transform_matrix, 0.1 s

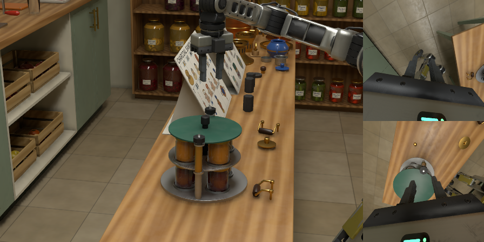R 478 -274 282, 0 0 -100, -95 -32 0, 41. L 268 390 273, 0 0 -100, 57 -82 0, 30. Base. Camera 829 1324 774, -15 -92 -36, -99 16 1
right matrix: 0.318 -0.948 0.002 0.478 -0.948 -0.318 -0.001 -0.274 0.002 -0.002 -1.000 0.282; gripper: 0.041
left matrix: 0.821 0.570 -0.002 0.268 0.570 -0.821 -0.001 0.390 -0.002 0.000 -1.000 0.273; gripper: 0.030
base: 0.000 0.000 0.000

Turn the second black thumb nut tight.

right matrix: 0.318 -0.948 0.000 0.478 -0.948 -0.318 -0.003 -0.274 0.003 0.001 -1.000 0.293
left matrix: 0.822 0.570 -0.001 0.268 0.570 -0.822 -0.001 0.390 -0.002 0.000 -1.000 0.273
